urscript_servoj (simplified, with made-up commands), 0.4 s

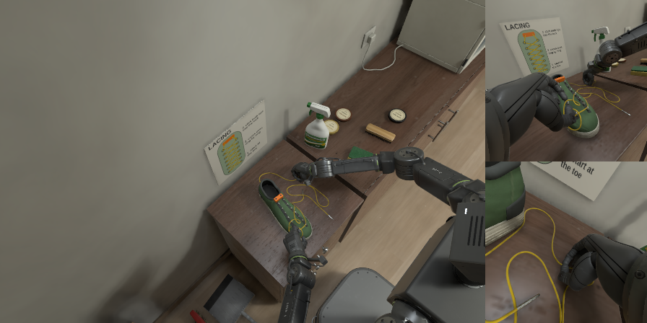R joints 53 28 -77 67 32 -41 71, 633 -139 -1, 4 24 -97, 99 -16 0, 0, tips 15 33 90, 16 42 92, 5 37 59, -8 34 53, -18 33 48. L joints 34 60 -68 125 13 -27 81, 435 80 134, 10 -59 -80, -92 24 -30, 5, tips 15 -27 91, 15 -52 92, 5 -36 62, -8 -34 55, -18 -33 50. Torso joints 779. Base. Camera 256 398 1295, 41 -29 -86, -71 -70 -10
right: servoj([0.9171, 0.4966, -1.3485, 1.1703, 0.5575, -0.7142, 1.2329])
right: rq_move(255)
right: set_thumb([0.015, 0.033, 0.090])
right: set_index([0.016, 0.042, 0.092])
right: set_middle([0.005, 0.037, 0.059])
right: set_ring([-0.008, 0.034, 0.053])
right: set_little([-0.018, 0.033, 0.048])
left: servoj([0.5978, 1.0395, -1.1952, 2.1901, 0.2191, -0.4714, 1.4192])
left: rq_move(240)
left: set_thumb([0.015, -0.027, 0.091])
left: set_index([0.015, -0.052, 0.092])
left: set_middle([0.005, -0.036, 0.062])
left: set_ring([-0.008, -0.034, 0.055])
left: set_little([-0.018, -0.033, 0.050])
set_torso([0.779])
set_base([0.000, 0.000, 0.0000])

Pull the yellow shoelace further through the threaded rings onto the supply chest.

right: servoj([0.9723, 0.6465, -1.3145, 1.3766, 0.6456, -0.8203, 1.1909])
right: set_thumb([0.015, 0.036, 0.089])
right: set_index([0.017, 0.039, 0.090])
right: set_middle([0.005, 0.037, 0.057])
right: set_ring([-0.008, 0.034, 0.051])
right: set_little([-0.018, 0.033, 0.047])
left: servoj([0.5952, 1.0399, -1.1935, 2.1909, 0.2162, -0.4708, 1.4204])
left: rq_move(239)
left: set_middle([0.005, -0.037, 0.062])
left: set_little([-0.018, -0.033, 0.049])
set_base([0.000, 0.000, -0.0001])
